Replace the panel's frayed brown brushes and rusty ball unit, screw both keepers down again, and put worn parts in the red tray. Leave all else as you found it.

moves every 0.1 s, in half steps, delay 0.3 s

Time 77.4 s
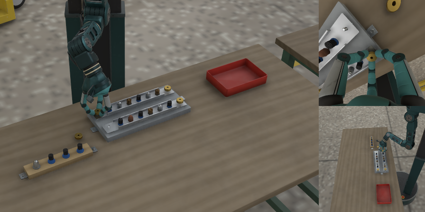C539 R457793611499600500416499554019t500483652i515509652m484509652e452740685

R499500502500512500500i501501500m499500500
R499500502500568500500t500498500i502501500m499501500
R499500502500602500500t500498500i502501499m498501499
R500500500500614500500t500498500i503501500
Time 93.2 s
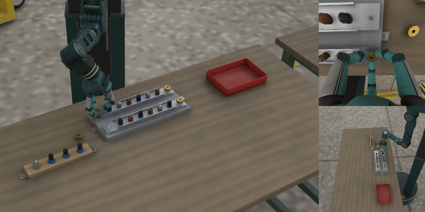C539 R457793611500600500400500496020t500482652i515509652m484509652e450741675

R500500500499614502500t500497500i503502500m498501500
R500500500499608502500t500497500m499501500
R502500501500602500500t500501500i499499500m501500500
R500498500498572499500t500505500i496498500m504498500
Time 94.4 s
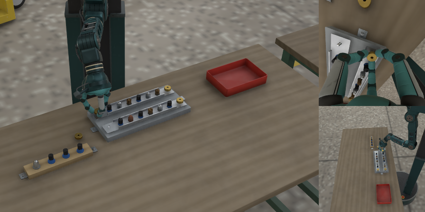C539 R457793611500600500456500590021t500481653i515509653m483510652e450739693

R500500500501384498500t500512494i485492492m515491492
R500500500501404498500t500507497i492495496m508495496
R498498499501448498500t500501500i499500500m501500500
R498498499502504501500t500499500i501500500m499500500
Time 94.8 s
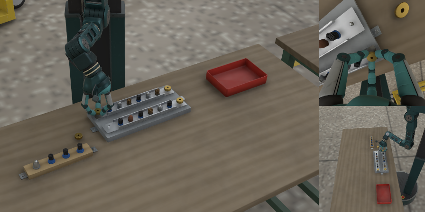C539 R457793611500600500407500537019t500482652i515509652m484509652e451740682

R499500502502562501500t500498500i501501500m499501500
R499500502500600500500t500498500i502501500m499501500
R499500502500616500500t500497500i502501500m498501500
R500500500499614502500i502501500
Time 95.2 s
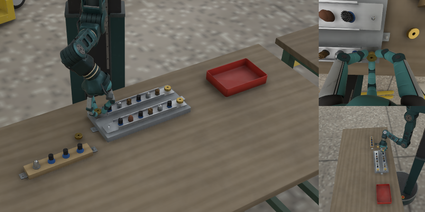C539 R457793611500600500400500498021t500481653i516509652m483510652e450741675

R500500500499608502500i502501500
R503500500497594500500t500504500i497498500m503498500
R501498498497558500500t500505500m504498500
Rt500505500m504498500
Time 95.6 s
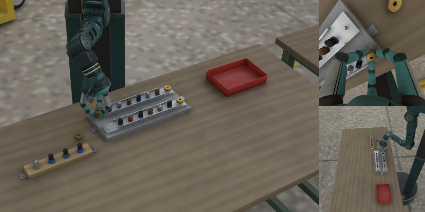C539 R457793611500600501426499568026t500478652i518510652m481511652e451740687

R500500500t500501500i499499500m501499500
R500500500500490500500t500505497i493496496m508496496
R500500500500452500500t500509495i487493493m514492492
R500500500500416500500t500510495i486492492m515492492
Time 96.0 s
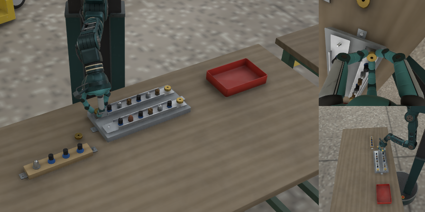C539 R457793611500600500463500593022t500481653i516509653m482510653e450739693

R500500500500394500500t500509496i489494494m511493494
R501500498501386498500t500510496i488493494m512493494
R501500498501384498500t500511495i486492493m514492493
R500498500501390498500t500510496i488493494m512493494
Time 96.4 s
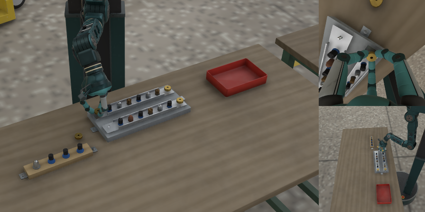C539 R457793611500600500436499577019t500482652i515509652m484509652e451739690

R500498500500428500500t500503499i495497498m505497498
R500498500500476500500t500499500i501500500m499500500
R500500500500538500500t500499500i501501500
R500500500500586500500t500498500i502501500m499501500
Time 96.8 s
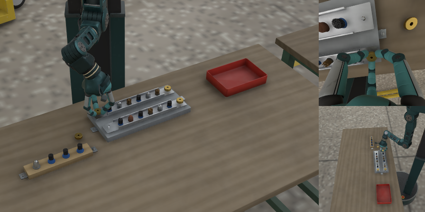C539 R457793611500600500401500516019t500482652i515509652m484509652e450741677

R499500502500610500500t500498499i502501499m499501499
R500500500500614500500t500498499i502501499m498501499
R500500500500610500500i502501500
R502500501499604502500t500498501i502501501m499501501
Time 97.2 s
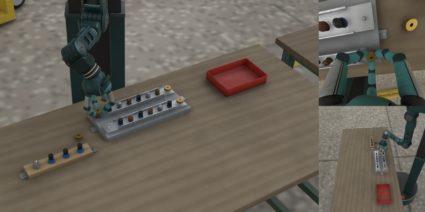C539 R457793611500600500403500524023t500480652i516509652m482510653e451740680

R502500501497574500500t500503501i498499501m502499501
R501498498497534500500
Rt500505500i496498500m504498500
Rt500505500i496498500m505497500
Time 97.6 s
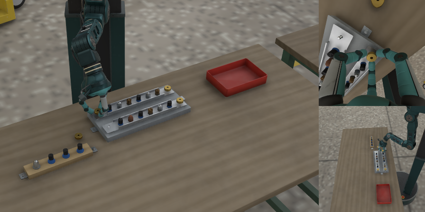C539 R457793611500600501449499586027t500478652i518511652m481511652e451739691

R502502501500474500500t500501500i499500500m501499500
R500502503501434498500t500505497i493496496m508496496
R499502502501404498500t500510494i487493492m513492492
R498500499500390500500t500514493i484491491m516491491
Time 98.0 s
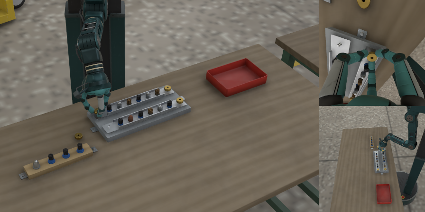C539 R457792611500600500462500593022t500481653i516509653m483510653e450739693

R498500499500386500500
R498498499500384500500
R498498499501404498500t500507497i491495496m508495496
R500498497501448498500t500501500i499499500m501500500
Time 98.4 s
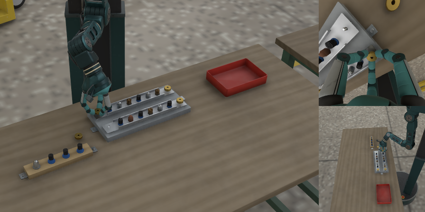C539 R457793611500600500417500555019t500482652i515509652m485509652e452740686

R500498497500504500500t500499500i501500500m499500500
R498498499502562501500t500498500i501501500m499501500
R500500500502600501500t500498499i502501499m499501499
R499500502500614500500t500498499i503502499m498501499
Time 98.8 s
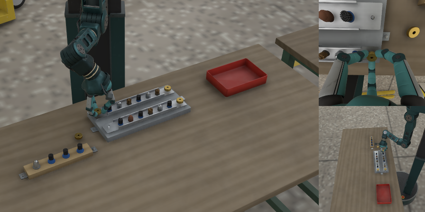C539 R457793611500600500400500494020t500482652i515509652m484509652e450741675

R500500503499612502500i502501500
R500500500499608502500
R501500498497594500500t500502501i499499501m502499501
R501500498497556500500t500503501i497498501
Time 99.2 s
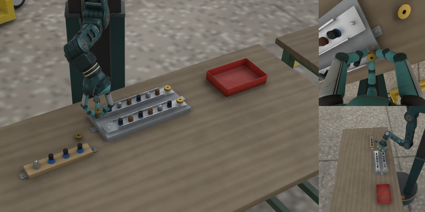C539 R457793611500600501409499542024t500479652i517510652m482510652e451740684

R502500501500522500500t500503501m503498501
R502500501500504500500t500505500i496498500m502499500
R500500500t500501500i498499499m503498499
Rt500506497i491495495m509495495
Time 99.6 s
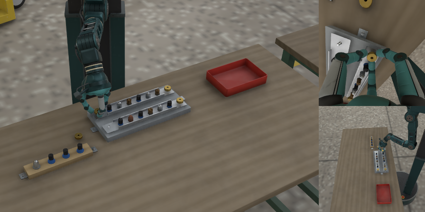C539 R457793611500600500461500592025t500480652i518510652m482511653e450739693

Rt500510495i485492492m515491492
R500500500500490500500t500512494i484491491m517490491
R500500500500454500500m516491491
R500500500500416500500
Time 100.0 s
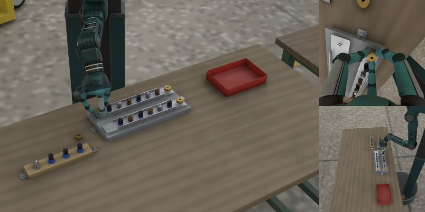C539 R457792611500600500463500593021t500482653i516509653m483510653e450739693

R500500500500396500500t500509495i487493493m512493493
R500500500500388500500t500511494i486492492m514492492
R500500500501384498500i485491491m515492492
R500498500501388498500t500509496i488493494m512493494
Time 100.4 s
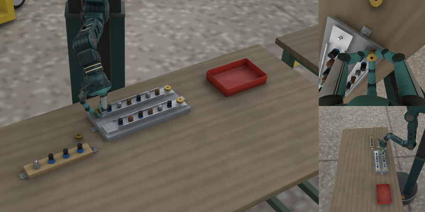C539 R457793611500600500436500577019t500483652i515509652m484509652e451739690

R500498500501426498500t500503499i495497498m505497498
R500498500500474500500t500499500i501500500m499500500
R500498500502536501500t500499500i501501500
R499500502502584501500t500498500i502501500m499501500
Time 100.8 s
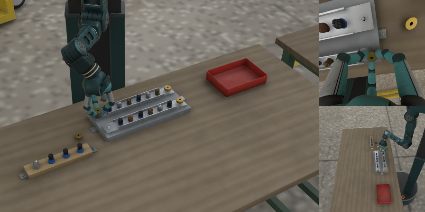C539 R457793611500600500400500507019t500483652i515509652m484509652e450741677

R499500502500610500500t500498500i502501500m499501500
R500500500499616502500t500497500i503501500m498501500
R500500500499610502500
R500500500499604502500t500499500i500500501m501500500
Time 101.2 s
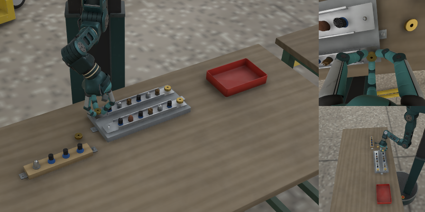C539 R457793611500600501403500522023t500480652i517510652m482510652e451740679

R500500500497574500500t500504500i496498500m504498500
R503500500498534499500
Rt500504500i495497500m502499500
R500500500500500500500t500501500i498499499m502499499
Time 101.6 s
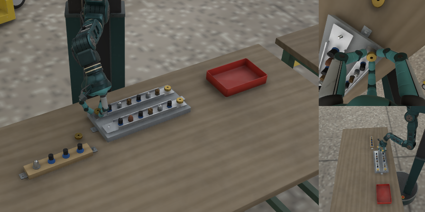C539 R457793611500600501448499586028t500478652i519511652m481511652e451739691

R500500500500474500500t500505498i492495496m509495496
R500500500500434500500t500508496i488493493m513493493
R500500500500404500500t500509496i489494494m512493494
R500500500500390500500t500509496i489493494m512493494
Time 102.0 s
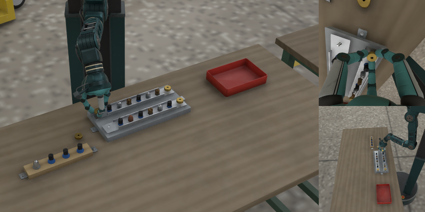C539 R457793611500600501462500592022t500481653i516509653m483510653e450739693

R498500499500384500500t500510495i487493493m513492493
R498498499500384497500t500511495i485491492m514492492
R498498499501406498500t500506497i492495496m508495496
R498498499500450500500t500501500i499500500m501500500
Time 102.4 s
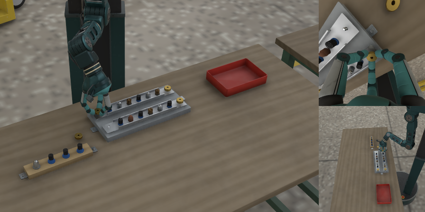C539 R457793611499600500416499555019t500482652i515509652m484509652e452740686

R500498500500506500500t500499500i501501500m499500500
R500500500500564500500t500498500i502501500m499501500
R500500500502602501500t500498500i502501500m499501500
R499500502502614501500t500497500i502501500m498501500
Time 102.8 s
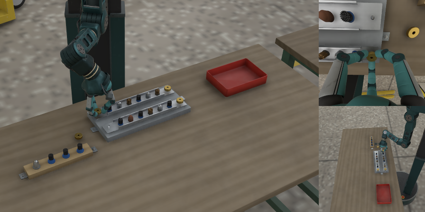C539 R457793611500600500400500494020t500481652i515509652m484509652e450741675

R500500500500612500500t500498500i502501500
R500500500497606500500i503502500m498501500
R500500500499594502500t500503500i497498500m504498500
R500498500499558502500t500504500m505497500
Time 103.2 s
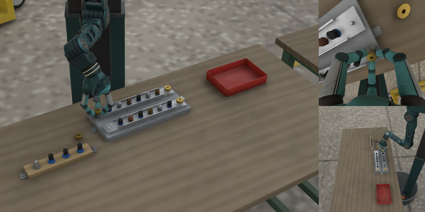C539 R457792611500600501410499543025t500479652i517510652m482510653e451740684

R501498498t500504500
Rt500504500i496498500m500500499
R500502500500490500500t500501500i498499499m503498498
R500502500500452500500t500505498i492495496m510494495
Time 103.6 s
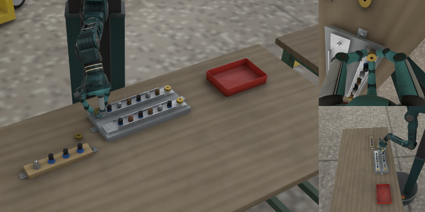C539 R457792611500600501462499592023t500480652i517510653m483510653e450739693

R502502501500416500500t500508496i488493493m515491493
R501500498500394500500m513492494
R501500498501388498500t500510495i487492493m514492493
R501500498501384498500t500511495i485492492m515491492
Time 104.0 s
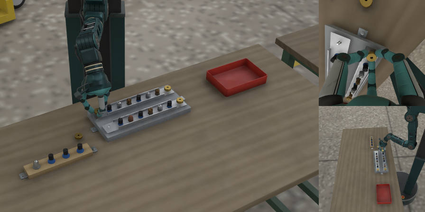C539 R457792611500600501451499587021t500481653i516509653m484509653e451739692

R501500498498388499500t500509496i488493494m513493494
R500498500501426498500t500503499i495497498m505497498
R500498500501474498500t500499500i501500500m499500500
R500500500502536501500t500499500i501501500
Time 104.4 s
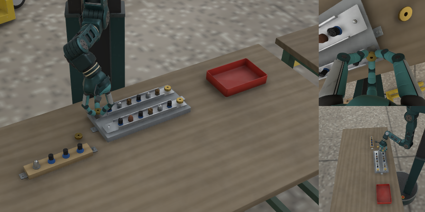C539 R457793611499600500404499527019t500482652i515509652m485509652e451740680

R500500500502586501500t500498500i502501500m499501500
R500500503500610500500t500498500i502501500m498501500
R500500503499614502500t500497500i503502500m497502500
R500500500499610502500
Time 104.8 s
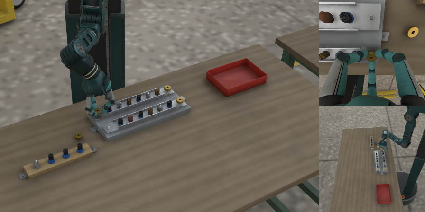C539 R457792611500600500400500504022t500480652i516509653m483510653e450741676

R501500498499604502500t500501500i499500500m501500500
R501500498497574500500t500505500i496498500m505497500
R500500500497534500500
Rt500505500i495497500m505497499
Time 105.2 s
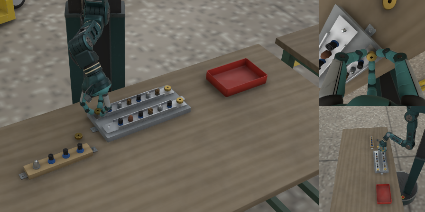C539 R457792611500600501433499575028t500477652i519511652m481511653e451739689

R500500500t500502499i496498498m505497498
R500500500500474500500t500507496i490494494m511494494
R500500500500434500500t500511494i485491491m516491491
R500500500500404500500t500509496i488493494m514492493
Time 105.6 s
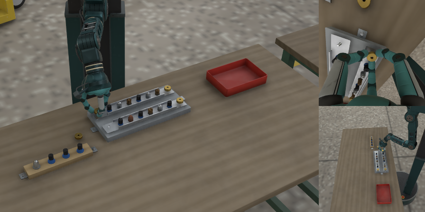C539 R457792611500600500462500592021t500481653i517510653m483510654e450739693

R500500500501390498500t500510496i487493493m515492492
R500500500501386498500t500511495i485492492m516491491
R498500499500384500500i484491491m517490490
R500498500500404500500
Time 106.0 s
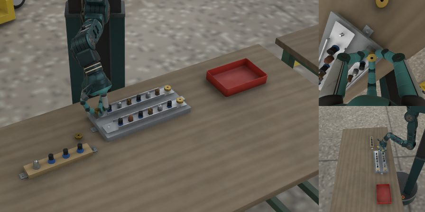C539 R457792611499600500429500570019t500483652i515509652m484509653e451739689

R500496500501448498500
R500494500
hold
R500496500
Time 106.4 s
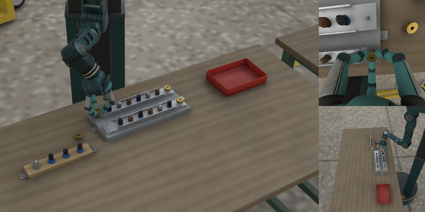C539 R457793611500600500400500506018t500483652i515509652m484509653e450741676

hold
hold
hold
R500488500500502500500
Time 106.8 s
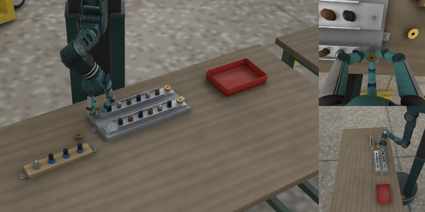C539 R457792611500600500400500493018t500483652i515509652m484509653e450741674

R497476500500506500500
R485472496500516500500
R473474489500526500500
R464482484500534500500
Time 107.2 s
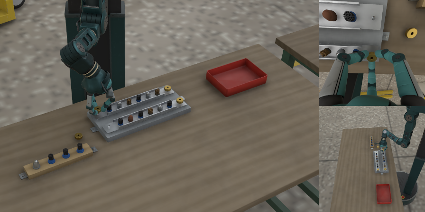C539 R457790611500600500400500494018t500483652i515509652m484509653e450741674

R460492483500538500500
R460500483500538500500
R461504484500538503500
R464510487500540503500
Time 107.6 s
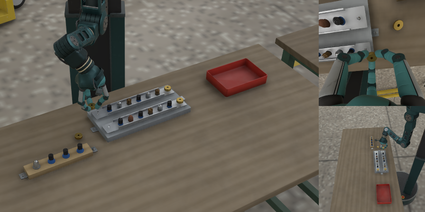C539 R451785608501600500401501514018t500483652i515509652m484509653e450741673

R467518486499540502500
R475530490500538500500
R481538492500538500500
R488544496499536502500
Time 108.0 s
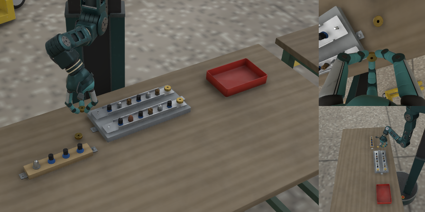C539 R443787605500600500409500541018t500483652i515509652m484509653e450741673

R494546498499532502500
R497538500499520502500
R500526500t500509496i489494494m513492493
R500512500t500503499i496498498m505497498
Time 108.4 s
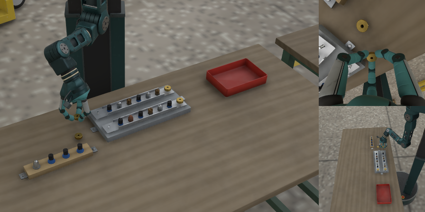C539 R440795604500600501423500564018t500483652i515509652m484509653e450741675

R500504500500500500500t500499500i501500500m499500500
Rt500499500
Rt500498500i501501500m499501500
Rt500498500i502501500m498501500
